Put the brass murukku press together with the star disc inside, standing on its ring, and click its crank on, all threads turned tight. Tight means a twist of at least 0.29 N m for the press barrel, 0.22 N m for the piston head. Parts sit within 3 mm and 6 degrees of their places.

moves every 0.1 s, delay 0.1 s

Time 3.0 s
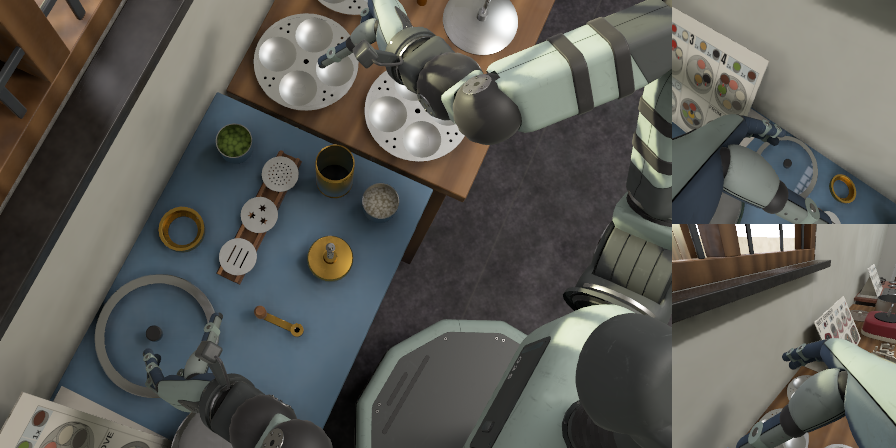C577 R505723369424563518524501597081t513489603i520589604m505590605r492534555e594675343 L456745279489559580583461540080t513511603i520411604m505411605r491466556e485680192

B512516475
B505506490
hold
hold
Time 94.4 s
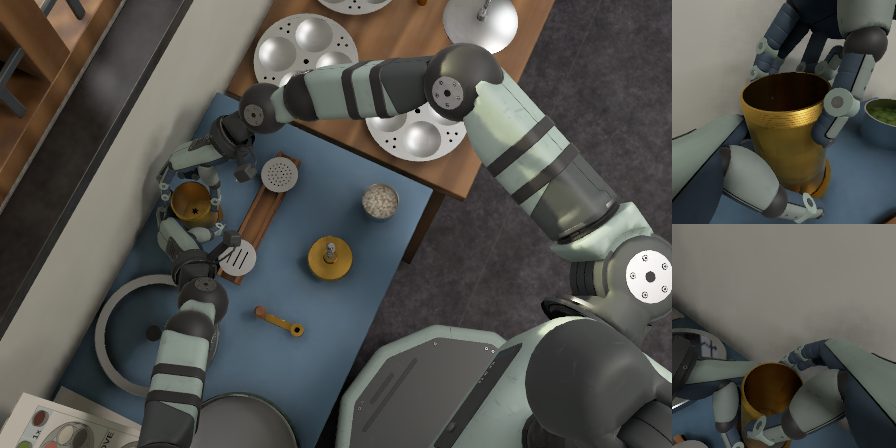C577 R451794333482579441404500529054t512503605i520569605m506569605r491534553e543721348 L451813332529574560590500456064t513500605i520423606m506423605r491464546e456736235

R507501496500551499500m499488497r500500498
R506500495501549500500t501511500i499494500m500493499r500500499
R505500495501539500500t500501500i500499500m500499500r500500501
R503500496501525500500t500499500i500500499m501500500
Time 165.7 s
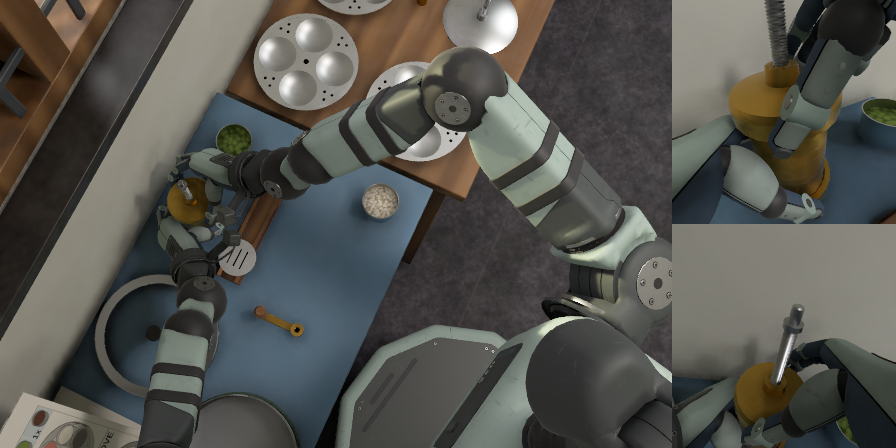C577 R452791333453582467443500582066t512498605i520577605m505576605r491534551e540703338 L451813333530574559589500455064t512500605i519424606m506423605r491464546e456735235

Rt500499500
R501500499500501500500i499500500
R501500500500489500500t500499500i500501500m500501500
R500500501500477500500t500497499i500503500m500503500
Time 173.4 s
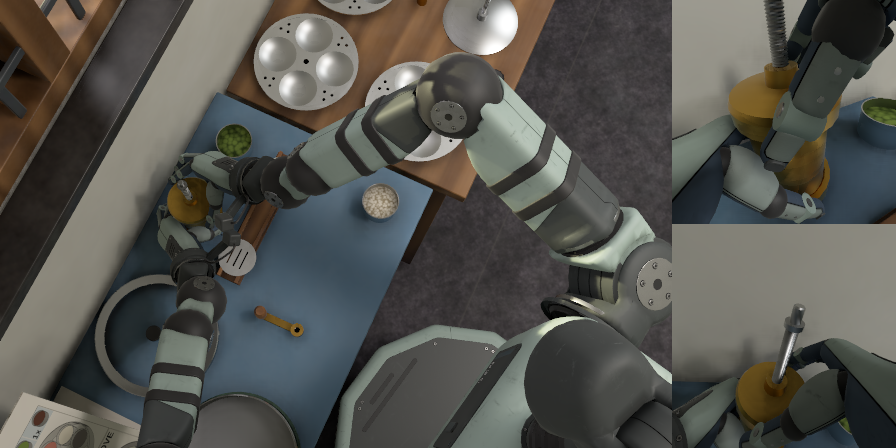C577 R452791332453582467442500582076t512493604i520581607m505582605r491534551e539702336 L451813333531575559589500454064t512499605i519423606m506423605r491464546e456735235

hold
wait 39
R501499499500501500500
R501499499500500500500
R500500499500492500500
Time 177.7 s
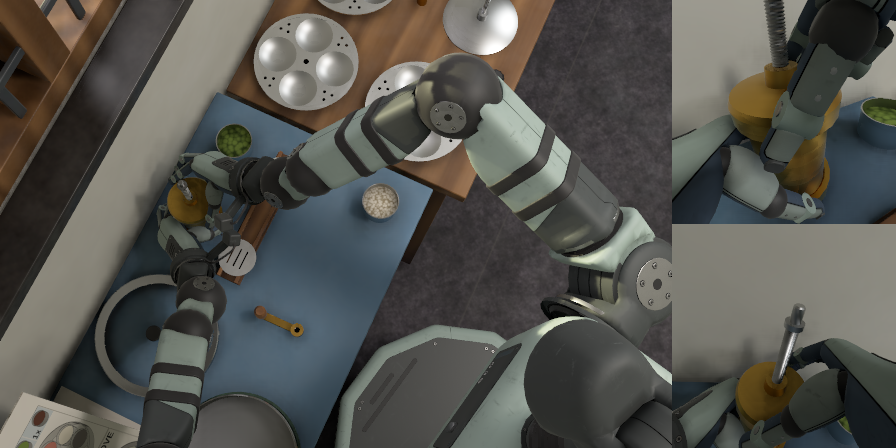C577 R452791332453582467443500582076t512493604i520581607m505582605r491534551e539702336 L451813333531575559589500454064t512499605i519423606m506423605r491464546e456735235

R499501500500483500500
R499500502500473500500i500499500 Lt502461494
R498499502499466500500
R498499502499463500500
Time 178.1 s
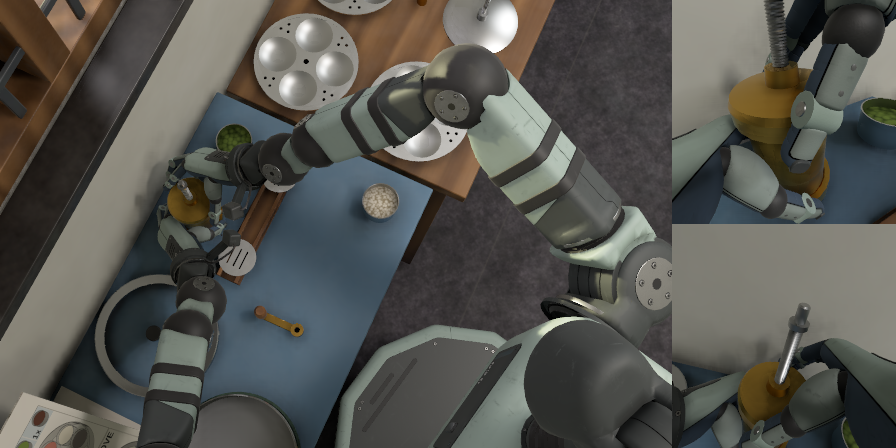C577 R452792332468582452417500556075t512493604i520580607m505582605r491534551e542706341 L451813333531575559589500454064t512499605i519423606m506423605r491464546e456735235

R498499502500463500500t501503500i500505498m500498500r500500504
R499499501500469500500t501506500i500501498m500495500
R500499499500479500500i500499499m500495500
R500499499500489500500t500499500i500496500m500495500
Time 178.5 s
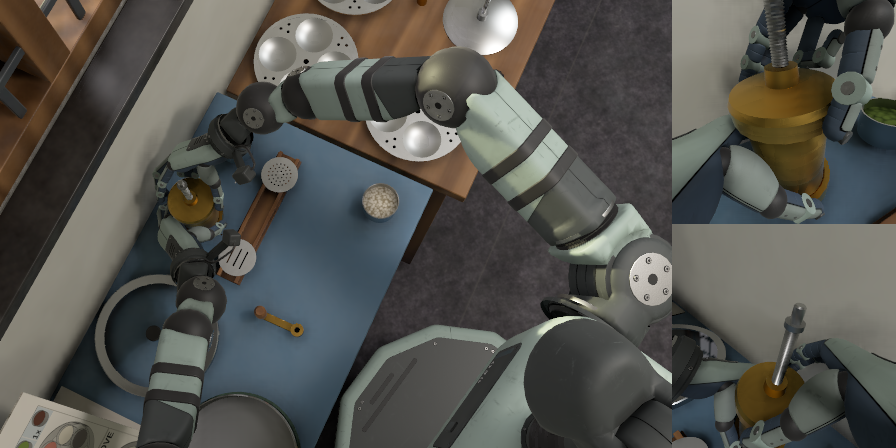C577 R451792332491582444401500517071t513496604i520581605m505579605r491534555e540714343 L451813333531575559589500454064t512499605i519423606m506423605r491464546e456735235

Ri500495500m500499500
Ri500495500
Ri500496500m500501500
Rt500509501m500496500
R502499499500502500500t500524501i499490500m500489499r500500498
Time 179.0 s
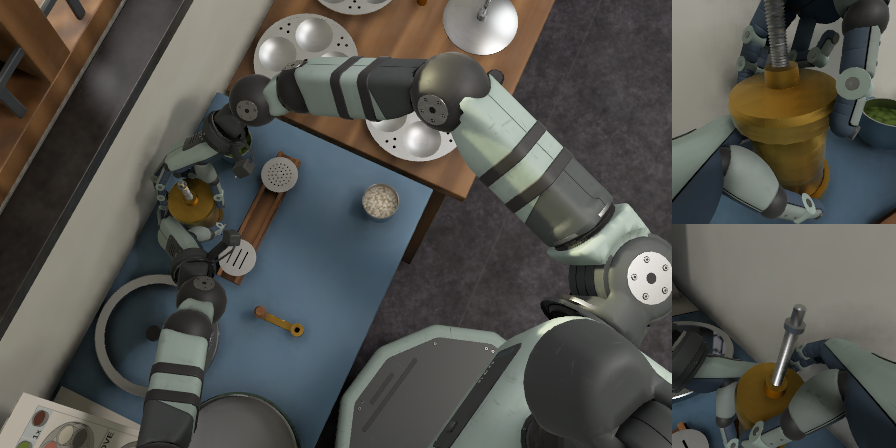C577 R451792332494582443401500511070t513494604i520576605m505578605r491534555e539717343 L451813333531575559589500454064t512499605i519423606m506423605r491464546e456735235

R502499499500504500500t501538498i499482499m500482497
R502499500500508500500t502539497i499480499m500481497r500500498
R502499500500510501500t503539495i499479498m499479496r500500498
R502499500500511501500i498479498r500500498
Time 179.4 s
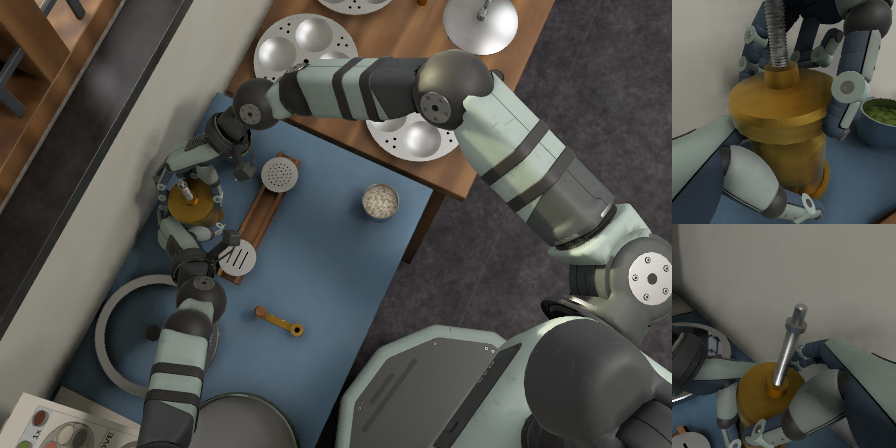C577 R451792332491582443401501517064t511499605i520575605m506576605r491534553e540715343 L451812333531574559589500454064t512499605i519423606m506423605r491464547e456735235

R502499500500512500500r500500498
R502499500500513500500t506539496r500500498 Lt505461494m499521497
R502499500501512501500
R502499500501510501500t508539496r500501498
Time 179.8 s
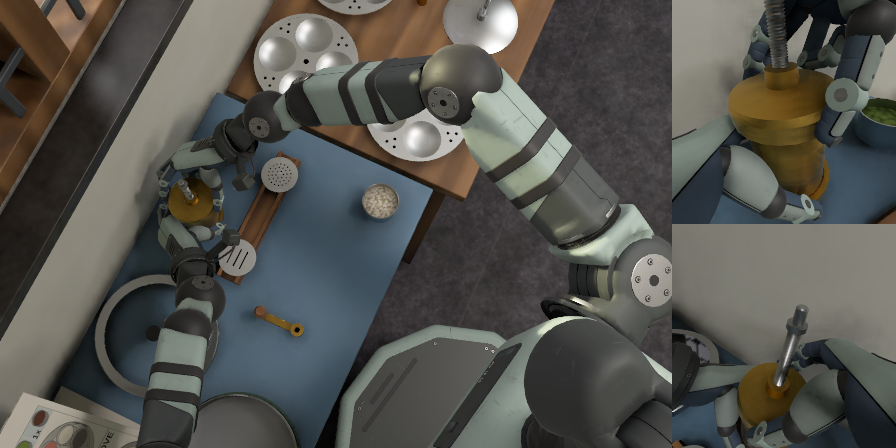C577 R452792332482582445405501532064t510499604i521575605m506576605r491534551e541711343 L451812333532574559588499453064t511499605i520424606m506422605r491464547e456735235

R502499499500507500500
R502499499500505500500
R502499499500505501500t509539496r500501498 Lt507461494
R501500499500505501500 L500500498
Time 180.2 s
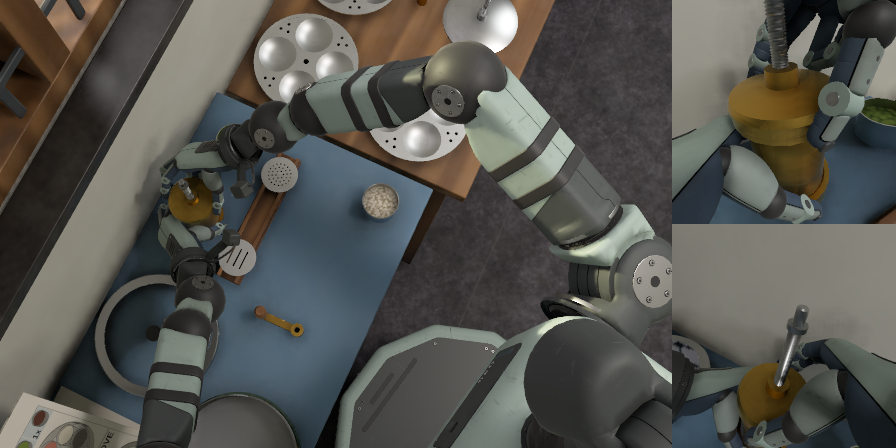C577 R452792332477582447409501541064t510499604i521575605m506576605r491535549e542709342 L451812333532574559588499453064t510499604i520424606m506422605r491464547e456735235

R501499499500499500500 L501499499500500500500
Rt511539496i497480498
hold
hold
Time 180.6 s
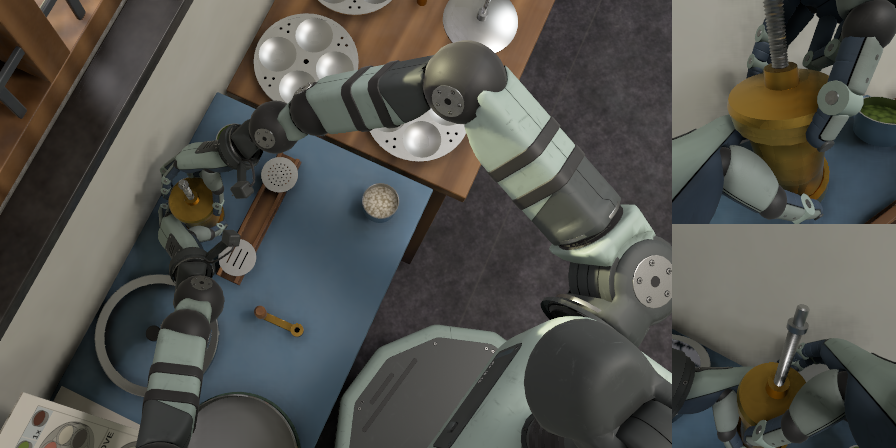C577 R452792332477582447409501541064t511499604i521575605m505576605r491536547e542709343 L451812333533575558587499451064t511499605i520424606m506422605r491464546e456735235

hold
R501498499500503500500t507530499i498484499m499485498 L502498500500502500500t506470498i498514500m500516498
Rt502510501i499495500m500495500 L503496500500505500500t502490501i499505500m500506500
Rt500499500i500501500m500501500 L503496501t500501500i500499500m500500501
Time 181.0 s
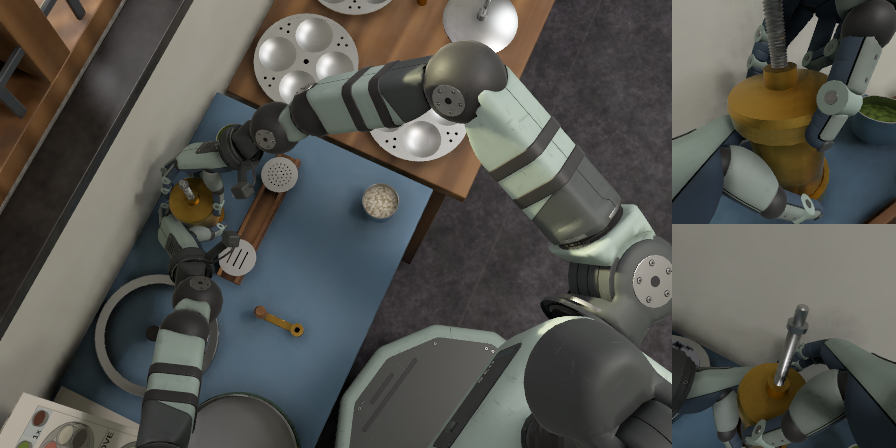C577 R452792332476582448409501542065t512498604i520575605m505576605r491536547e542708342 L452812333535575556585499448064t511500605i520423606m506422605r491464546e455735235

R501498499500500500500 Lm500499500
R501498499500501500500t500501500i500501500m500501500 Lt501500500i500499500
R501498500t500501500i500501500m500501500 L501499499500501500500
R501496501t500499501i500503500m500503500 L500498497500500500500t500502500i500497500m500498500
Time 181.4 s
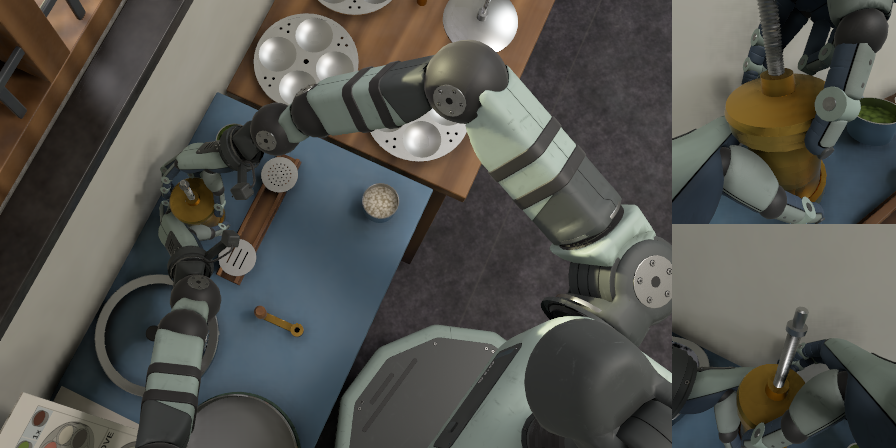C577 R452791332476582448410501543069t511495604i520576605m505577605r491536547e542708342 L452811333536575556585499447068t511502604i520422606m506420606r491464546e456734235

R503493503500499500500t501495500i500508500m500508500r500499502 L498496494500498500500t501506500i500493500m500493500r500501502
R507485507t502494499i500509500m500511500r500499504 L493491487t501507499m500491499r500501504
R512478510i499508499r500499504 L487485479t502498500i500500499m500502499r500502509
R524475509t501498500i499505499r500499505 L482480470t501491501i500508500m499509500
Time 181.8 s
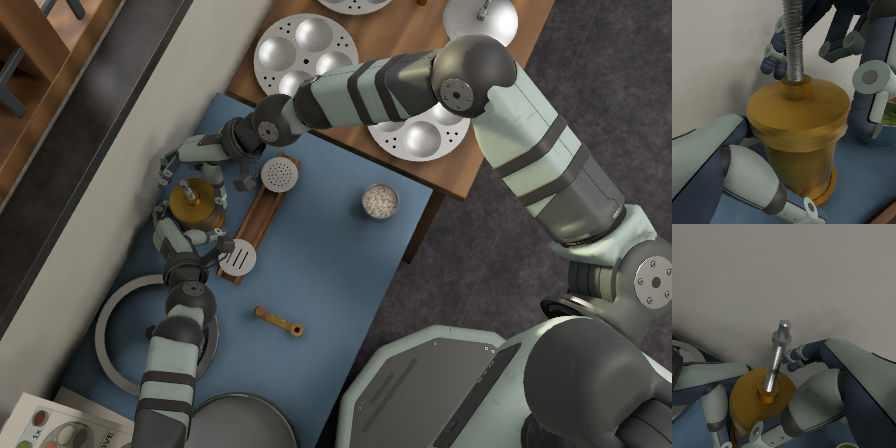C577 R454787335476582447409501542081t512490603i521586605m505587605r491535550e544706343 L450809330535575557586499449080t512507604i520415606m506413605r491465549e454733232

R536479507r500499504 L479479462t501488500i500510499m499512500
R545491501m500501500r500500503 L479477458500503500500t500488500i500510500m500511500
R549504496500499500500r500500502 L483477457499507501500t500490500i500510500m500511500
R545509495 L488477459499516504500t500495500i500505500m500511500
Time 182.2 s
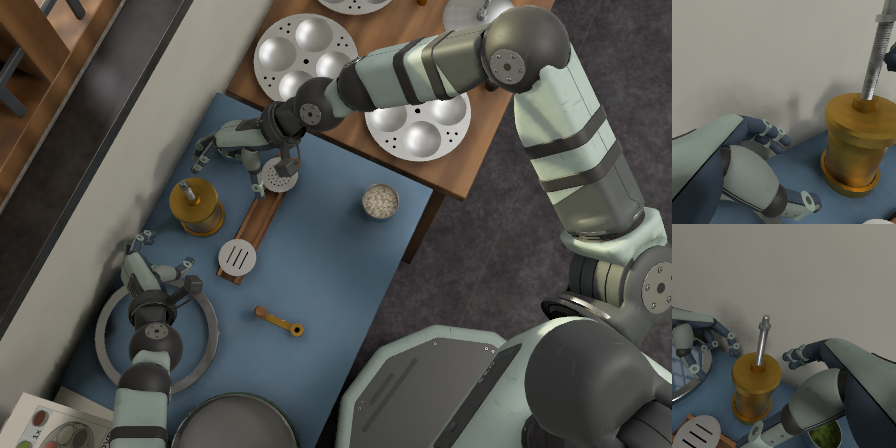C577 R469781336476582448409500542081t513489603i520589604m505589605r491534554e556696346 L440800313536575556584500446053t513494605i520428605m505427605r491466556e451725217

R539509496 L495477461499526506500t500495500i500505500m500505500e502488464
R526505497 L507477465499531507500t500496500i500505500m500504500
R514502499 L518478469499532508500t500496500
R506500500 L531482478499532508500i500501500
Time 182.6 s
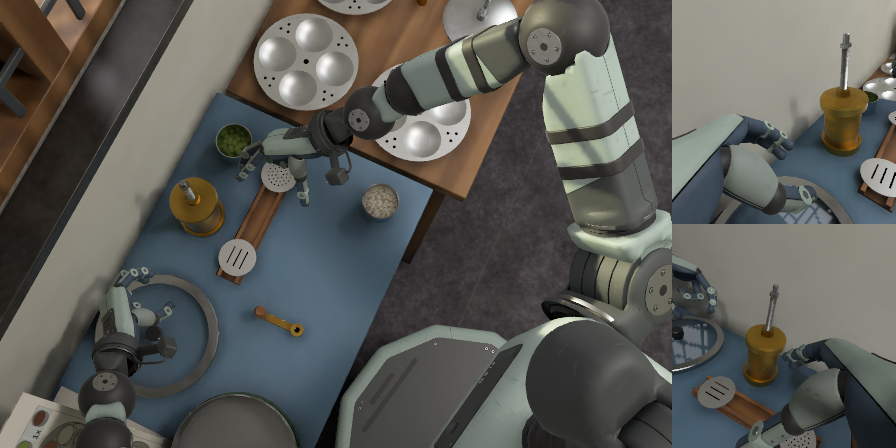C577 R483784335476582448409500542081t513489603i520589604m505590605r491534555e565694350 L440790297546580539558505419039t513488605i520435605m505435605r491466556e452718200

L540488486499532508500t501487498i499506499m500507498r500500498
L545494493499532508500t500499500i500501500m501500500r501500500
R501500500 L546500498498532507500m500498500
L546505501498532507500m500497501r500500501
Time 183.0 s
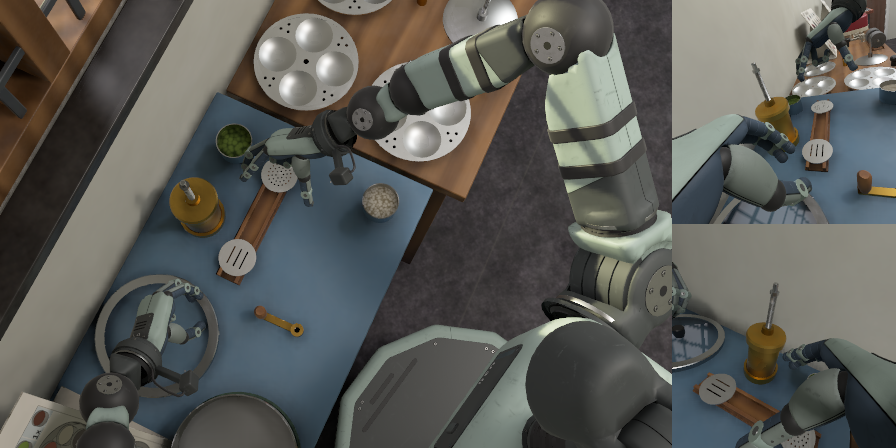C577 R484784335476582448409501542081t513489603i520589604m505590605r491534555e566694350 L457786290549586514514509401030t513482604i519438605m506439605r492466555e454711199

L546510502498532508500t500502500i500499500
L544516501499532508500
L540521500499531508500
L532523498499527506500
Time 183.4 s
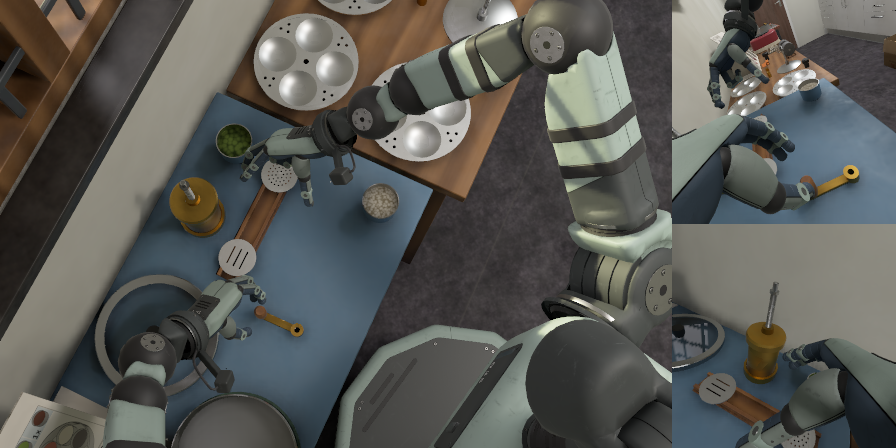C577 R484784335476582448409501542081t513489603i520589604m505590605r491534555e566694350 L476792290539591490465505406035t513485604i520437605m505437605r492466556e455706214

L523521496499522505500e504507531
L514516496499515504500
L508509497500509502500
L504504498500504501500
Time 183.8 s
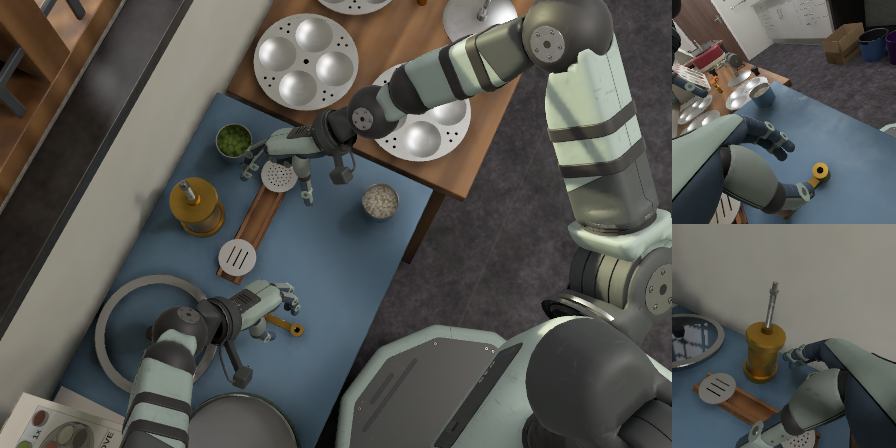C577 R484784335476582447409501542081t513489603i520589604m505590605r491534555e566694350 L484801289528594479440500420035t513485604i520437605m505437605r492466556e457707227

hold
hold
L500499499
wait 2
R501500500
hold
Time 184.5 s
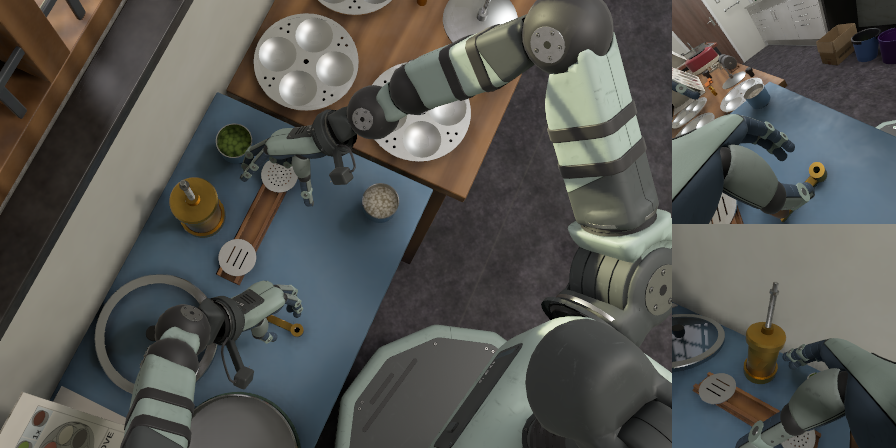C577 R484784335476582447409501542081t513489603i520589604m505590605r491534555e566694350 L485801289527594478438500421035t513485604i520437605m505437605r492466556e458708228

hold
hold
L502500499
L504501499
L506503498500499500500
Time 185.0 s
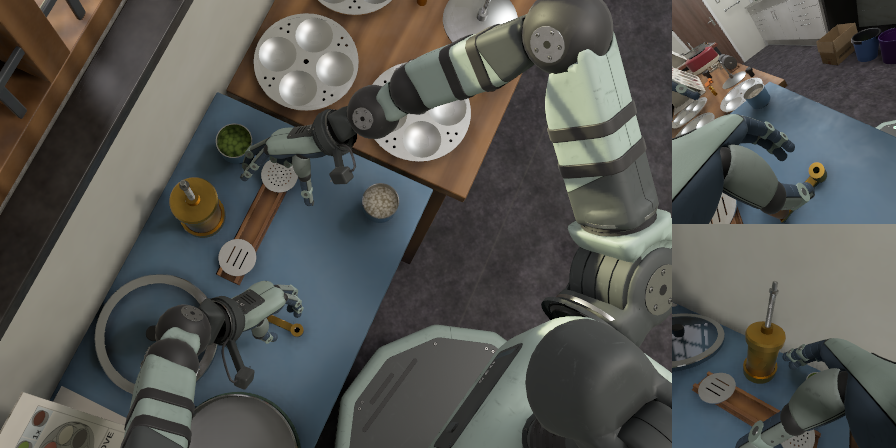C577 R484784335476582447409501542081t513489603i520589604m505590605r491534555e566694350 L485801289527594479438500421035t513485604i520437605m505437605r492466556e458708228

L508505497500498500500
L508510497500498500500
L507514498500498501500
L505516499
